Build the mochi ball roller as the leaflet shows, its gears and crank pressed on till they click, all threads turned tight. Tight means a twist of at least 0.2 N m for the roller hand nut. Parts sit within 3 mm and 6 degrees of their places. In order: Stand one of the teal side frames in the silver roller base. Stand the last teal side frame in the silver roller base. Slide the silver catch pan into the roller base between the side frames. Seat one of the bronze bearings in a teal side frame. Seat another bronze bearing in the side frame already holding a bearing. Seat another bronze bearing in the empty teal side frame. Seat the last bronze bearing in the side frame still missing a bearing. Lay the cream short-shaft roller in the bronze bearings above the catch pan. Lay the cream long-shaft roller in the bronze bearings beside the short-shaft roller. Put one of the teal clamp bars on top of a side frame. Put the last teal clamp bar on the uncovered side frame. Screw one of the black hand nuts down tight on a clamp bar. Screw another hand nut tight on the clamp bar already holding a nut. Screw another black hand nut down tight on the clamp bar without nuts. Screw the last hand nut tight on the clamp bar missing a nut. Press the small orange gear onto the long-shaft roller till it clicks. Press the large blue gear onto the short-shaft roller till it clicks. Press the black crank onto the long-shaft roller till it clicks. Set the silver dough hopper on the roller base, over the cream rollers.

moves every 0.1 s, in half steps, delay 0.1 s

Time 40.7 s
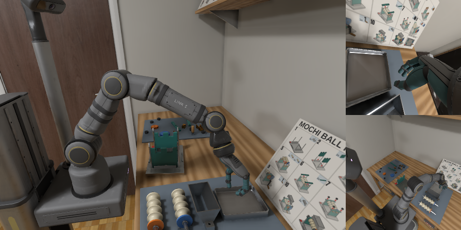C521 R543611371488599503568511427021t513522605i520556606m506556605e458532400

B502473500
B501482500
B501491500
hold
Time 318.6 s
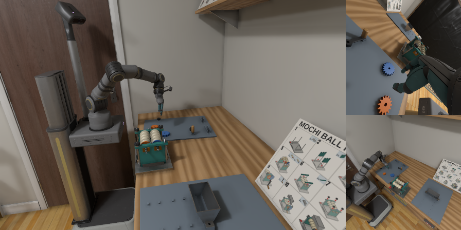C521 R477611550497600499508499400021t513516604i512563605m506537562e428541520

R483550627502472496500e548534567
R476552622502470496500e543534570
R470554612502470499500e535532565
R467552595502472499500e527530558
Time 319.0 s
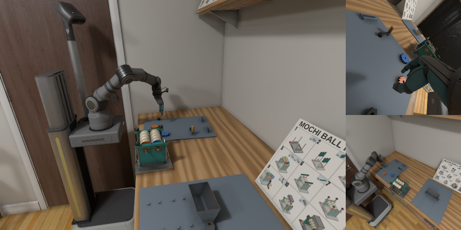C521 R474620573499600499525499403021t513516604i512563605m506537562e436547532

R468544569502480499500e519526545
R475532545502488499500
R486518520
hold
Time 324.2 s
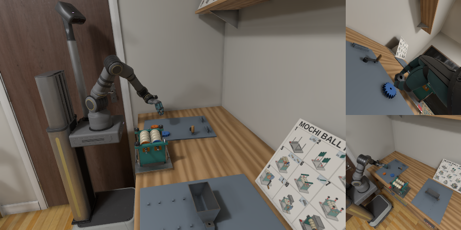C521 R478609540539583461549446432012t513522604i513555605m506538552e416530527

R525466387488486486500e417460497
R524468389491486489500
R522470390493486492500
R522472390496484498500
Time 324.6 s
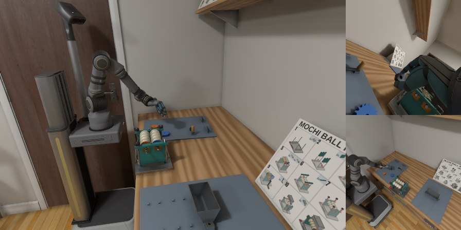C521 R483603520549578460550438440012t513522604i513555605m506538552e401523528

R523474388501484502500
R522474386504484507500
R523476383508484509500
R522478381511484515500
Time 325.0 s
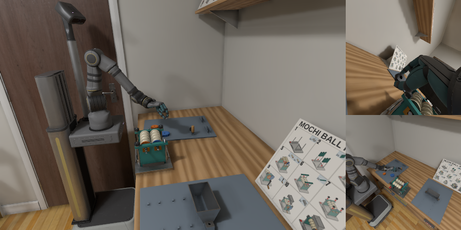C521 R486599499550580466558440444012t513522604i513555605m506538552e392521534

R520480382512482521500
R517482386514482524500
R513486391514482529500
R509490396515484530500
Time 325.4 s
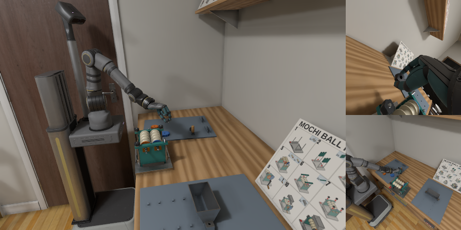C521 R489596479541589479572454447012t513522604i513555605m506538552e392521528

R507494404514484531500
R506498414514484531500
R503504422514482531500
R499508427513482534500
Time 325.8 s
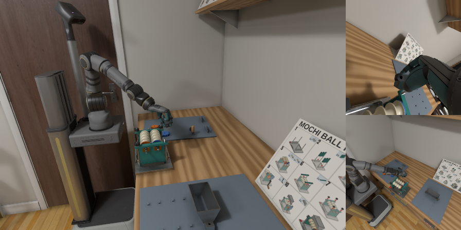C521 R489596463524597491584475452012t513522604i513555605m506538552e395525516

R492514431512480537500e535534441
R490518443510480533500e535534448
R489522460508480526500
R490518475505486516500
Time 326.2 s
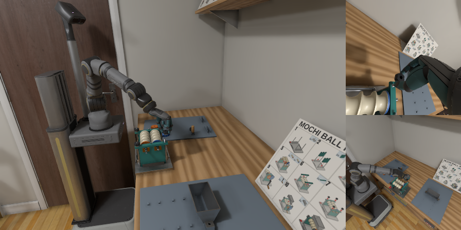C521 R487599453504600499593496463012t513522604i513555605m506538552e400531506

R494510490501492509500
R499504498
hold
hold
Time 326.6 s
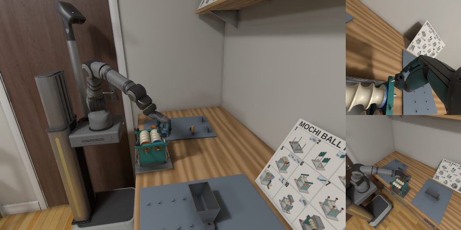C521 R486600451500600500594500466012t513522604i513555605m506538552e401532504

Rt502514496i502488497
hold
hold
R502500503
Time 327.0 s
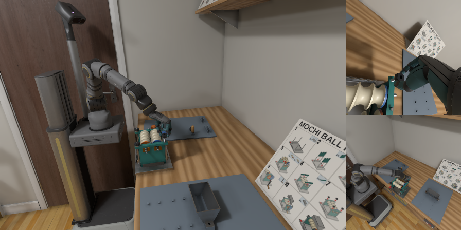C521 R486600451500600500594500466011t514523604i514556605m506538552e401532504

hold
hold
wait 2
R501500497
R502502496
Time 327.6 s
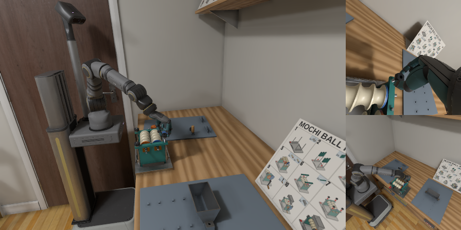C521 R486600452500600500594500466011t514523604i514556605m506538552e401532504

R502506496
R502508499
R500510500
R500512500
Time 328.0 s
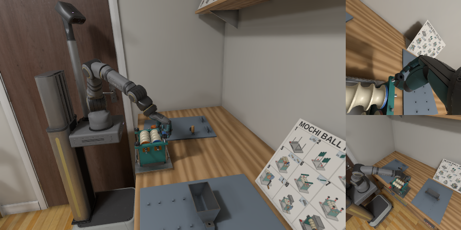C521 R486602451500600500594500466011t514523604i514556605m506538552e401532503

R500514500
R501514502
R501516502
R503512501
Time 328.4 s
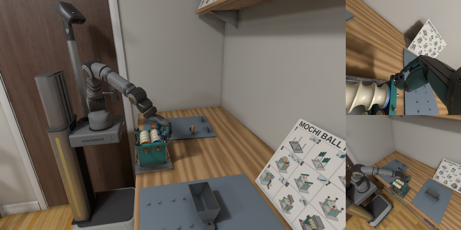C521 R486604451500600500594500466011t514523604i514556606m506538552e401533503

R502508499
R502508499
R502506499
R502506499
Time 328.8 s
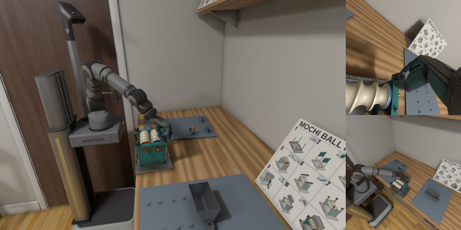C521 R486606451500600500594500466012t515522604i514555605m506538552e402533502

Rt500513497
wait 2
R500504500503526501500
R500506500501554502500
R501506502501586502500
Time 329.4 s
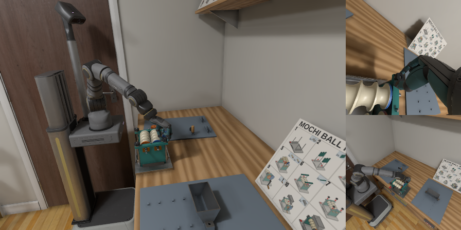C521 R486606451500600500591500458012t514522604i514555605m506538552e404532506

R501504502501602502500
R501504502500614500500
R500502500498618501500
R500502500496614500500
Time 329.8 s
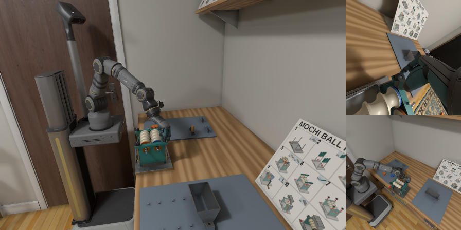C521 R486606451500600502549502413012t513522604i514555605m506538552e416531520

R500502500497604502500
R501502502497580502500
R501504502498556501500
R501504502498530501500
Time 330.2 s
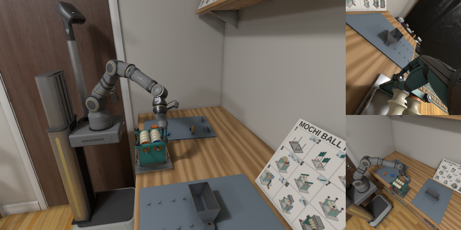C521 R486606451500600501492501400012t513522604i514555605m506538552e426538524

hold
hold
R500504500500502500500
hold
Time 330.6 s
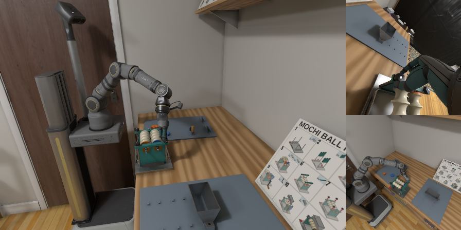C521 R486606451500600500483500401012t513522604i514555605m506538552e427539524

hold
R502500499500500500500
hold
hold
Rt504514496i501488496
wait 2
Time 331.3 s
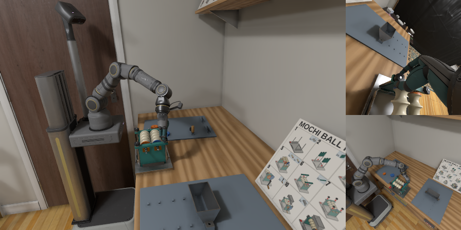C521 R486606451500600500483500401012t513522604i513555605m506538552e427539524

R502500499
hold
Rt502513497i501488497
Rt501506499i501494499
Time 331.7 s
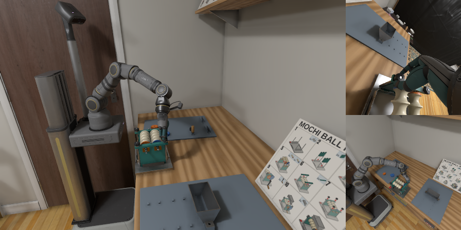C521 R486606451500600500483500401012t514522604i513555605m506538552e427539524

Rt500499500i501500500
Ri500501500
Rt500499500i500502500
R500500500t500499500
hold
R502498511
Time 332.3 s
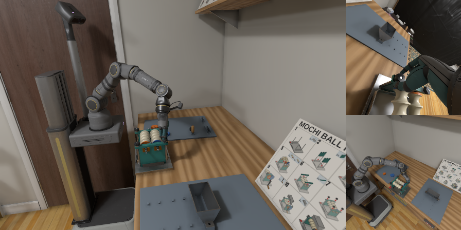C521 R486606451500600500483500401016t514519604i513557606m506538552e427539524

R505498525
R495498528501500502500i500501500m500500501
R477498520
R468500497i500492499
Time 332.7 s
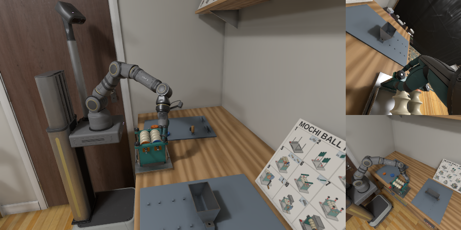C521 R485606454500600500483500401020t514519604i513566606m506538553e426537526

R475500468i500490498
R497500455
R520500463i501500500m500499504
R537500481i500502501m500500505
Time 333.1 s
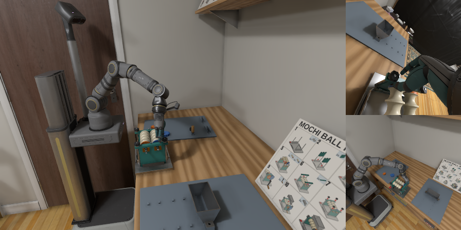C521 R483606449499600501483500401018t511516605i513556605m506537554e426538523

R548500491t503504500m500500505
R544500509t507507500m500500503
R531502533t508511500
R504500544t503507499
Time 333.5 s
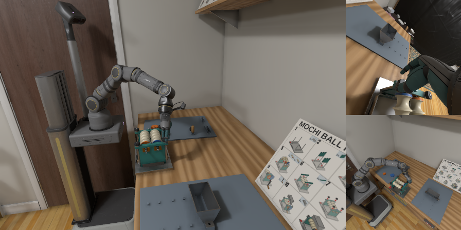C521 R490606450500600500483500401016t514519605i513559606m506537559e430542522

R481498539t500501500m499500502
R463498519
R452500509t498498500i499498499m500500502
R454500492i499493499
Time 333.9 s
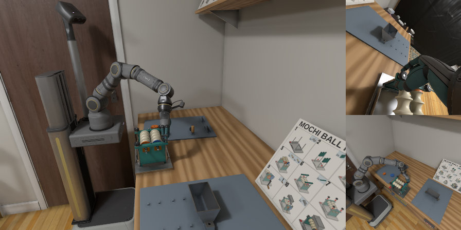C521 R485606454500600500483500401019t514520605i513567606m505537561e426537526

R469500470t499499500i499490499
R495500455i500493499
R520502463i500499500
R539500480
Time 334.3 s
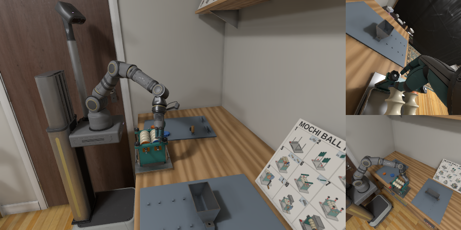C521 R483606449499600501483500401018t510517605i513557605m506537562e426538523

R548500491i500502500
R544500509t508506500
R531500533t510510500
R504500544t505508499
